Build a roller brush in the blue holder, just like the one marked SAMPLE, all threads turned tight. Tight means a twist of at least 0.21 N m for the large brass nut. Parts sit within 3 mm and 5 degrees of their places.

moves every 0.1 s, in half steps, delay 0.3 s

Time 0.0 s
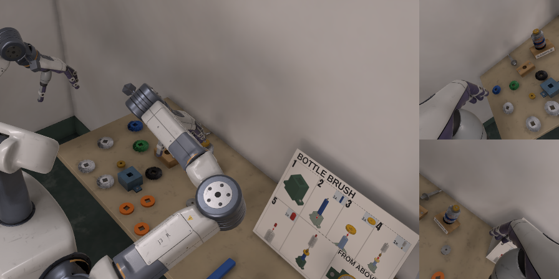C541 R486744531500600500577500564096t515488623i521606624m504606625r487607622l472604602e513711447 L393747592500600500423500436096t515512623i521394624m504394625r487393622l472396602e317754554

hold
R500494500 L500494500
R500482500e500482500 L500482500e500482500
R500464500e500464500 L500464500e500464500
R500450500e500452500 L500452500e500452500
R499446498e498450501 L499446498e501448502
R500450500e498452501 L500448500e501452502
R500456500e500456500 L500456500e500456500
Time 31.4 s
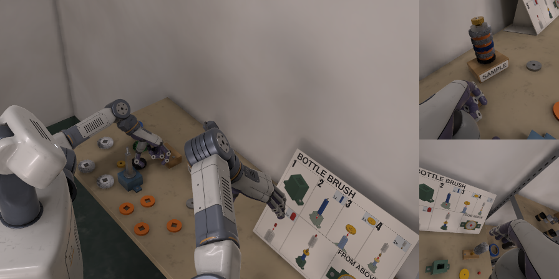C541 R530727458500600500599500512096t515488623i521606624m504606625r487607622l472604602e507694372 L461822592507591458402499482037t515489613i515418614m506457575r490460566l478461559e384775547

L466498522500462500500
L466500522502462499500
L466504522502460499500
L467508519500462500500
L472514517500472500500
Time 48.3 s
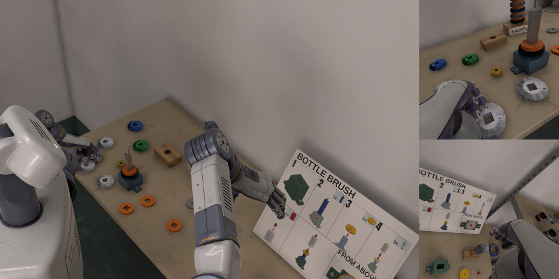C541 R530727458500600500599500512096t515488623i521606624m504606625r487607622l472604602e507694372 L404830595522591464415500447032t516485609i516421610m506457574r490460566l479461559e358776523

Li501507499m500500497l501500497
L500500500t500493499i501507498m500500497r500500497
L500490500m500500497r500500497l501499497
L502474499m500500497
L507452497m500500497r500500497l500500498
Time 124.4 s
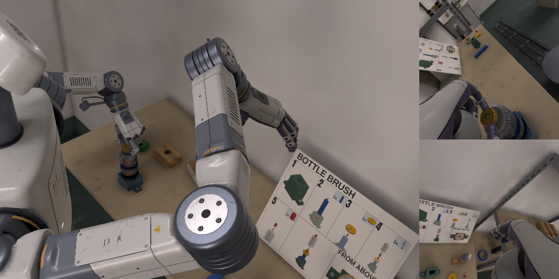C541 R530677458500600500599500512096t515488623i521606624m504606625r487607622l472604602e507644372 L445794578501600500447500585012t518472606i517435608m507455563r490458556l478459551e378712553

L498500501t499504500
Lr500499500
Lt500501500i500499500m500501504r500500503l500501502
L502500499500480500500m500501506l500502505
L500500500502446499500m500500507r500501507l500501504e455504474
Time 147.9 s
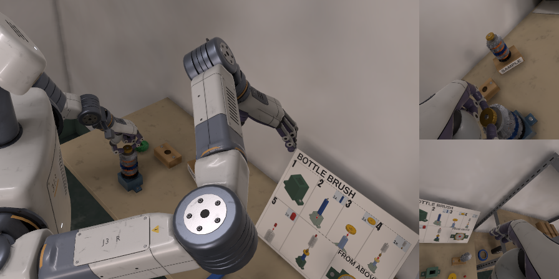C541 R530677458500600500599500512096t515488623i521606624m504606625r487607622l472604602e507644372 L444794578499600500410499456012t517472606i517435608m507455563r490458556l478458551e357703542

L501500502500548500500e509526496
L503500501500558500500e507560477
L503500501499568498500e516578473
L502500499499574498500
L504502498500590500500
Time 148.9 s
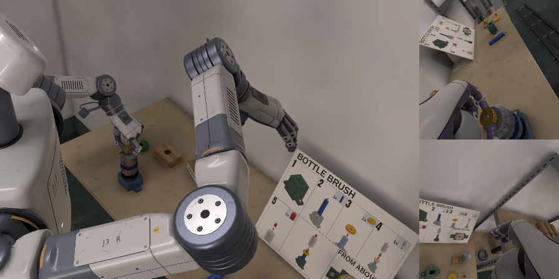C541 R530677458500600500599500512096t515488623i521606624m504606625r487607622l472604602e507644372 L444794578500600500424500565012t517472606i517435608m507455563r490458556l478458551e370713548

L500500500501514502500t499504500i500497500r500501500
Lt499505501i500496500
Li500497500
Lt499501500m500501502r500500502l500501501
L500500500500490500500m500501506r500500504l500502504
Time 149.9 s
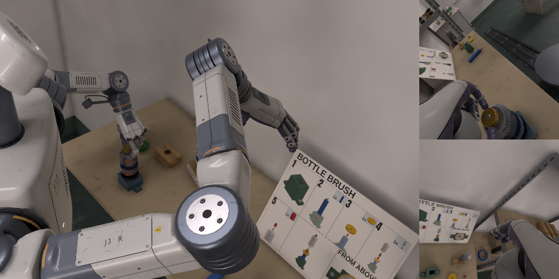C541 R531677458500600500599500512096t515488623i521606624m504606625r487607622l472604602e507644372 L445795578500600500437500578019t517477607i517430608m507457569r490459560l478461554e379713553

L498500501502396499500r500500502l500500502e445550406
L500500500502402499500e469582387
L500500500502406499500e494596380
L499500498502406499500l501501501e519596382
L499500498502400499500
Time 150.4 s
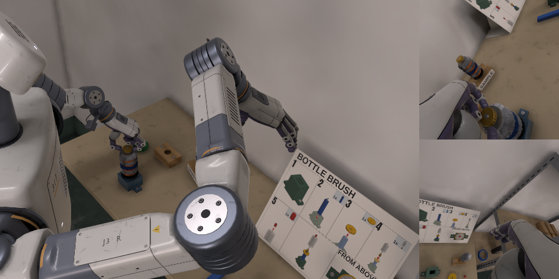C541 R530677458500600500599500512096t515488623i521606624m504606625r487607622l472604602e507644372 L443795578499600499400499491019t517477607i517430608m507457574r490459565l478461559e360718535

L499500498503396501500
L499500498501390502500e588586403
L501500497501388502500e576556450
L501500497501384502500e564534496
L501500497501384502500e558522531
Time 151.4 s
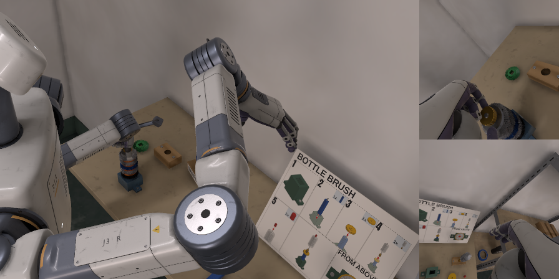C541 R530677458500600500599500512096t515488623i521606624m504606625r487607622l472604602e507644372 L443795577501600501550500413019t517477607i517430608m507457574r490460566l479461560e389754504

L498500501
Lt501495500i500501500
hold
L500500500500508500500
L498500501500536500500t500497500
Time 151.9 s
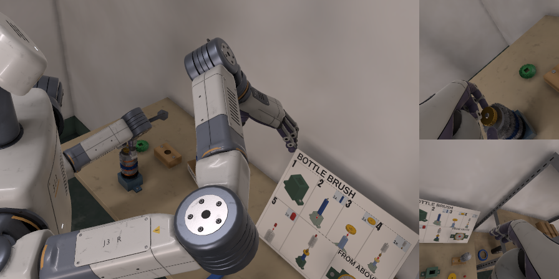C541 R530677458500600500599500512096t515488623i521606624m504606625r487607622l472604602e507644372 L443794577500600500559500419018t517476607i517430608m507457574r490460566l479461560e393755504

L496500502500564500500t500501499i500503499
L496500502498578501500t500496497i501507497m500500498r500500498l500499498e401454518
L496500502499582498500t501491496i502511495m500500497r500500497l500500497
L499500503499584498500t500489496i502512495m500500497l501500497
L499498503499584498500t500488496i502512495m500500497r500500497l501500497
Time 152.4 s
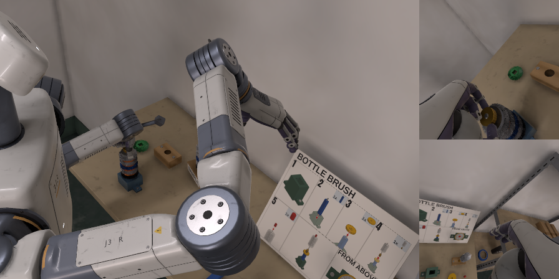C541 R530677458500600500599500512096t515488623i521606624m504606625r487607622l472604602e507644372 L443794577499600500524500403013t518473606i517432607m507457574r490460565l479461559e380750506

L502498504499582498500m500500497r500500497e420412560
L502498504499582498500t501488495m500500497l500500498
L500498504499584498500i502512495m500500497r499500497l500500498
L499500503499582498500e467386592
L501500502499580498500m500500497r500499497l500499498e488394586
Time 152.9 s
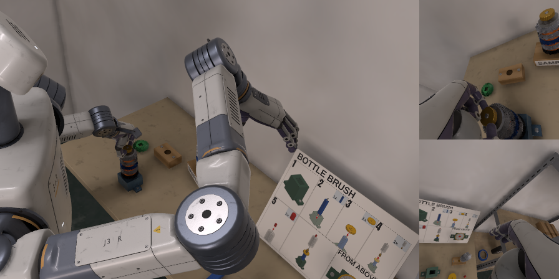C541 R530677458500600500599500512096t515488623i521606624m504606625r487607622l472604602e507644372 L443795578499600500452499412011t517471606i517434607m507456568r491460561l479461555e359730520

L503498501499576498500e513380602
L501500502499564498500e526402587
L501500502500552500500m500499498r499499499l500499499e526450552
L501500502500546500500e514494516
L501500502500548500500e506534489
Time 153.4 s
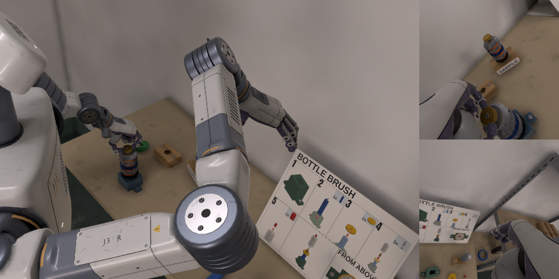C541 R530677458500600500599500512096t515488623i521606624m504606625r487607622l472604602e507644372 L443795578499600500409499458011t518471606i517434607m507456565r490459558l479460552e356707539

L501500502499560498500m500499499r500499499l500499499e508572470
L502500499499568498500e520574476
L502498499499554498500
L502498499500532500500
L500498500500514500500
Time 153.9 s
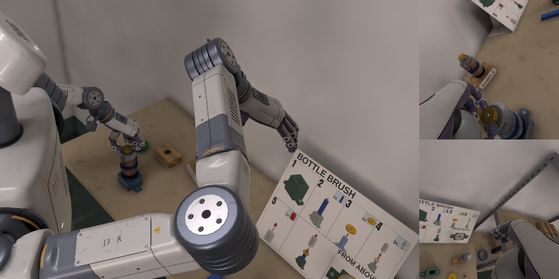C541 R530677458500600500599500512096t515488623i521606624m504606625r487607622l472604602e507644372 L443795579500600500400500504012t519471606i517434607m507455563r490458556l478459551e360707542

hold
hold
hold
L500500500500514500500t498487495i503514494
L501500497500526500500t498487494i503515493
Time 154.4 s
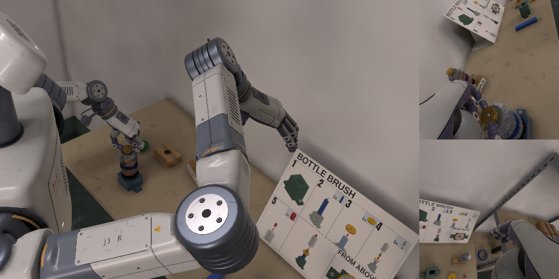C541 R530677458500600500599500512096t515488623i521606624m504606625r487607622l472604602e507644372 L444795579500600500403500524012t520471606i517434607m507455563r490458556l478458551e363713542

L501500497501536502500
L502500499501542502500t498486494
L500500500500546500500
L499498498498544501500
L499500498498540501500
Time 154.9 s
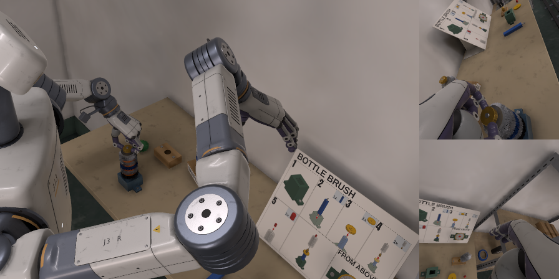C541 R530677458500600500599500512096t515488623i521606624m504606625r487607622l472604602e507644372 L444795579500600500411500546012t520471606i517434607m507455563r490458556l478458551e368714545

L499500498500536500500
L498500496500530500500
L498498496500524500500t499486494i503515493
hold
hold
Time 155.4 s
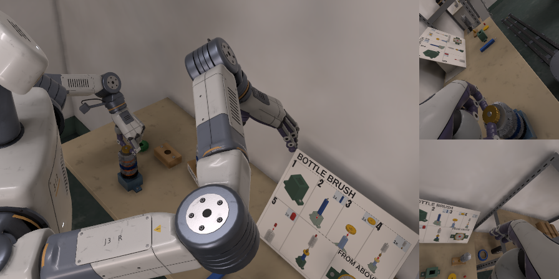C541 R530677458500600500599500512096t515488623i521606624m504606625r487607622l472604602e507644372 L445795579500600500431500572010t518470606i518435607m507455563r490458556l478458551e375714550

hold
L499498498500500500500
hold
hold
hold
L499500498
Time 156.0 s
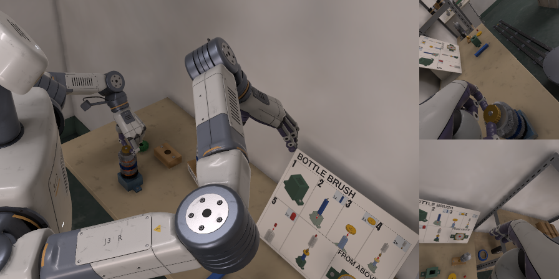C541 R530677458500600500599500512096t515488623i521606624m504606625r487607622l472604602e507644372 L445794579500600499435501576009t518470606i518436607m507455563r490458556l478458551e377714551

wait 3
Li502514493
Lt500494497i501507497
Lt500501500i501500500
Lt500502500i500498500
Lt499504500i500496500
Lt498506500i499495500m500501503r500501502l500501502
Lt498506500i499495500m500502507r500501504l501502503
Lt499504500m500502507r500503505l501502506
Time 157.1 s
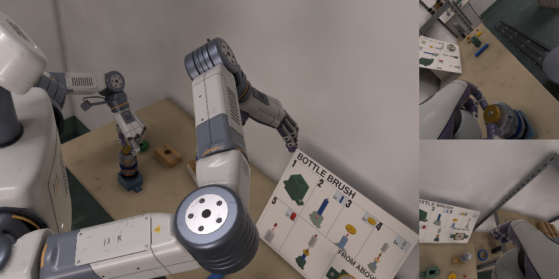C541 R530677458500600500599500512096t515488623i521606624m504606625r487607622l472604602e507644372 L445794579500600500435501576014t518472606i518433608m507455563r490458556l478458551e377714551

Lt500501500i500499500m500501507r500501506l500500504
L498500501501476502500i500501500m500500505l500500503
L495502498501438502500r500499503l500500502
L492502497500408500500r500500502
L492500497500392500500m499500501r500500502l500500501
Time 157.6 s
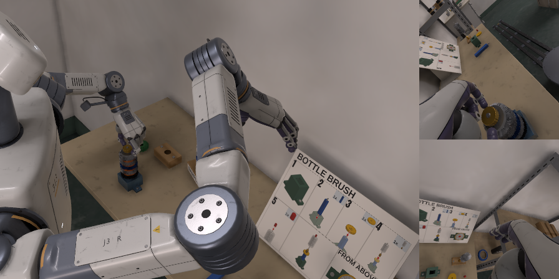C541 R530677458500600500599500512096t515488623i521606624m504606625r487607622l472604602e507644372 L445795579500600500430500572020t516478606i517428608m507457572r490460563l478460557e375714550

L495498498502392499500l500500501e436524421
L499498498502398499500e454560398
L503496501501420497500e479566409
L503498503502456499500l501501501
L501500502
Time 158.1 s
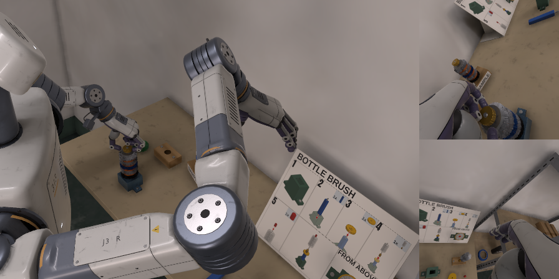C541 R530677458500600500599500512096t515488623i521606624m504606625r487607622l472604602e507644372 L443795578499600499400499491019t517477606i517429608m506457574r490460566l478460559e359720532

hold
hold
hold
hold
L501500497
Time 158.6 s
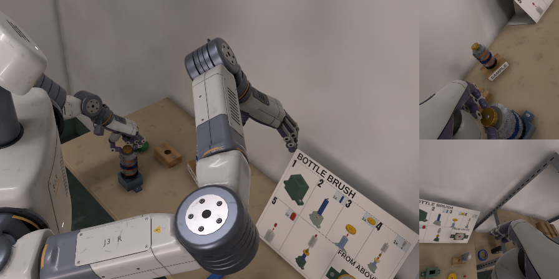C541 R530677458500600500599500512096t515488623i521606624m504606625r487607622l472604602e507644372 L443795579500600500404499472019t517477606i517429608m506457574r490460566l479461560e358725525

hold
hold
hold
Lt501495500i501505500
L499500498
Li501505500
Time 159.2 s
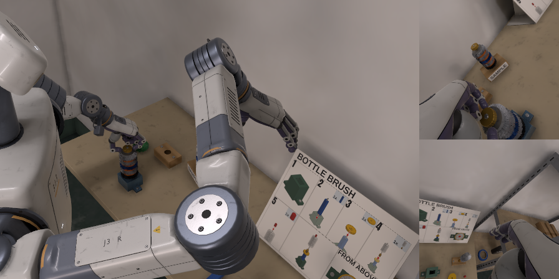C541 R530677458500600500599500512096t515488623i521606624m504606625r487607622l472604602e507644372 L443795578499600500404499472019t517477606i517429608m506457574r490460566l479461560e358725525

Lt500502500i500501500
Lt500498499i501505498m500500499r500500499l500500499
Lt500492497i501510495m501500497r500500497l500500497
Lt501487495i502513493l501500497
Li502511495m500500497r500500497
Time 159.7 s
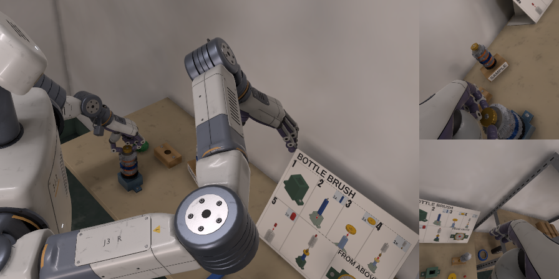C541 R530677458500600500599500512096t515488623i521606624m504606625r487607622l472604602e507644372 L443795578500600500404499472015t517475607i517432608m506457574r490460566l479461560e358725525

L500498500500506500500t501487496i502513495m500500497r500500497l501499497
L500498500499518498500m500500497
L500498500499530498500t500488496m500500497r500500497
L500500500500534500500m500500497r500500497l500500498
L502500499500534500500
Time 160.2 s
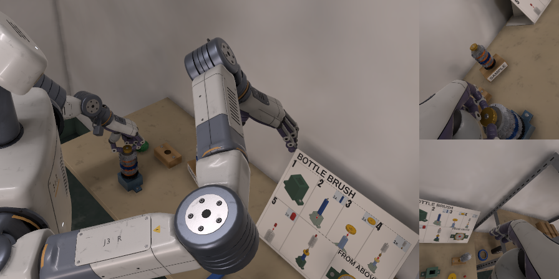C541 R530677458500600500599500512096t515488623i521606624m504606625r487607622l472604602e507644372 L443795578500600500403500477012t518472606i517434608m506457569r490460561l479460555e358724526

L501500497500534500500m500500497r500499497l500500498
L499500498500532500500
L498500496500528500500
L498498496500518500500m500499498r499499499l500499499
L498500496500508500500
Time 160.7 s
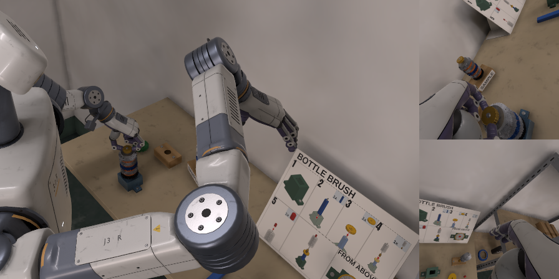C541 R530677458500600500599500512096t515488623i521606624m504606625r487607622l472604602e507644372 L444795579500600500400500507011t518472606i517434608m506457565r490459557l479460552e361722533

hold
L499500498500502500500t499489495m500499500r500498499l500499499
hold
hold
L498500496500514500500
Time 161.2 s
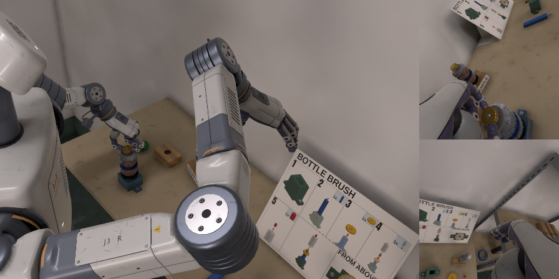C541 R530677458500600500599500512096t515488623i521606624m504606625r487607622l472604602e507644372 L444795578500600500401500515011t518471606i517434608m506456563r490458556l478459551e362722534

L499500494500524500500
L500500496500520500500
hold
hold
hold
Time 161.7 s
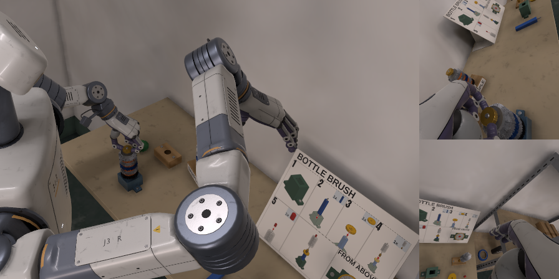C541 R530677458500600500599500512096t515488623i521606624m504606625r487607622l472604602e507644372 L444795578500600500403500526012t518471606i517435608m506455563r490457556l478458550e364722536

L499500498500510500500t499488494i503515492
L499500498500520500500t499487494
L499500498500524500500
L499500498500524500500
L499498498500524500500
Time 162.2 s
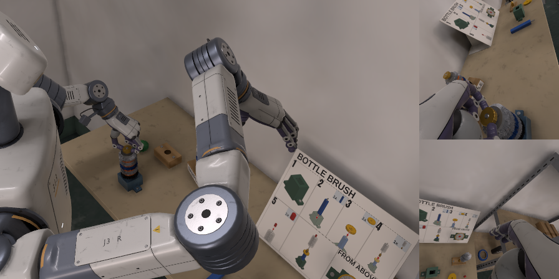C541 R530677458500600500599500512096t515488623i521606624m504606625r487607622l472604602e507644372 L444795578500600500406501533011t518471606i517435608m506455563r490457556l478458550e365722537

L499498498500520500500
L499498498500512500500
hold
hold
L499500498501512502500
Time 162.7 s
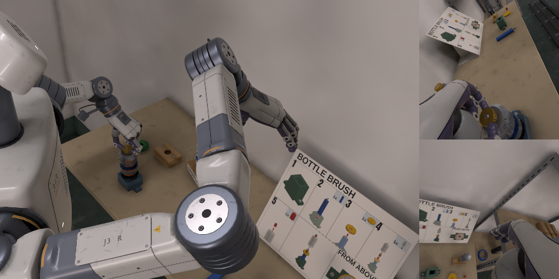C541 R530677458500600500599500512096t515488623i521606624m504606625r487607622l472604602e507644372 L444795578500600499413501549012t520471606i517435608m506455563r490457556l478458550e368721540

L499500498501520502500
L499500498500516500500
hold
hold
hold
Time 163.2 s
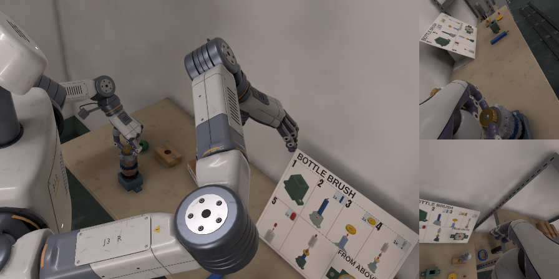C541 R530677458500600500599500512096t515488623i521606624m504606625r487607622l472604602e507644372 L444795578500600500417500555012t520472606i517434608m506455563r490457556l478458550e370721542

L497500499500482500500
L497500499500460500500t495487494
L495498498500450500500e464500468
L497498499502452499500t498490497i502512495
L498498501502470499500t502497499i501504499
